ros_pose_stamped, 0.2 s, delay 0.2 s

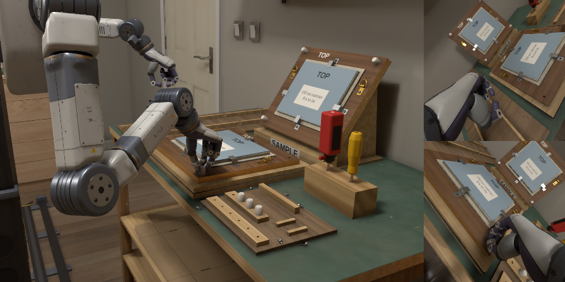R 392 -106 70, 1 0 -100, 94 35 1, 8, tips 15 34 124, 24 55 125, 6 58 125, -10 42 58, -22 41 52. L 450 321 204, 0 0 -100, -90 43 0, 5, tips 18 -33 106, 18 -61 108, 6 -43 74, -10 -40 66, -21 -39 60. Base. Camera -76 -1113 493, 42 85 -30, 90 -44 0
right_pose: {position: {x: 0.3918, y: -0.1063, z: 0.0697}, orientation: {x: 0.569, y: 0.822, z: 0.001, w: 0.003}}
right_gripper: {position: 0.0078}
right_thumb: {thumb_x: 0.0151, thumb_y: 0.0341, thumb_z: 0.1239}
right_index: {index_x: 0.0241, index_y: 0.0553, index_z: 0.1246}
right_middle: {middle_x: 0.0062, middle_y: 0.0584, middle_z: 0.1250}
right_ring: {ring_x: -0.0097, ring_y: 0.0418, ring_z: 0.0576}
right_little: {little_x: -0.0216, little_y: 0.0412, little_z: 0.0522}
left_pose: {position: {x: 0.4504, y: 0.3212, z: 0.2035}, orientation: {x: 0.532, y: -0.847, z: 0.000, w: 0.001}}
left_gripper: {position: 0.0048}
left_thumb: {thumb_x: 0.0178, thumb_y: -0.0326, thumb_z: 0.1062}
left_index: {index_x: 0.0179, index_y: -0.0614, index_z: 0.1076}
left_middle: {middle_x: 0.0065, middle_y: -0.0434, middle_z: 0.0745}
left_ring: {ring_x: -0.0099, ring_y: -0.0402, ring_z: 0.0660}
left_little: {little_x: -0.0215, little_y: -0.0395, little_z: 0.0596}
base: {forward: 0.0000, left: 0.0000, turn_left: 0.000}

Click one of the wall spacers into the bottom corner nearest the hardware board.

right_pose: {position: {x: 0.3923, y: -0.1068, z: 0.0501}, orientation: {x: 0.569, y: 0.822, z: 0.000, w: 0.003}}
right_gripper: {position: 0.0000}
right_thumb: {thumb_x: 0.0214, thumb_y: 0.0787, thumb_z: 0.0973}
right_index: {index_x: 0.0185, index_y: 0.0341, index_z: 0.1133}
right_middle: {middle_x: 0.0046, middle_y: 0.0362, middle_z: 0.1122}
right_ring: {ring_x: -0.0105, ring_y: 0.0426, ring_z: 0.0558}
right_little: {little_x: -0.0218, little_y: 0.0417, little_z: 0.0509}
left_pose: {position: {x: 0.4511, y: 0.3211, z: 0.2030}, orientation: {x: 0.532, y: -0.847, z: 0.000, w: 0.002}}
left_gripper: {position: 0.0052}
left_thumb: {thumb_x: 0.0177, thumb_y: -0.0325, thumb_z: 0.1062}
left_index: {index_x: 0.0178, index_y: -0.0609, index_z: 0.1074}
left_middle: {middle_x: 0.0064, middle_y: -0.0441, middle_z: 0.0743}
left_ring: {ring_x: -0.0099, ring_y: -0.0400, ring_z: 0.0663}
left_little: {little_x: -0.0213, little_y: -0.0395, little_z: 0.0597}
base: {forward: 0.0000, left: 0.0001, turn_left: 0.000}
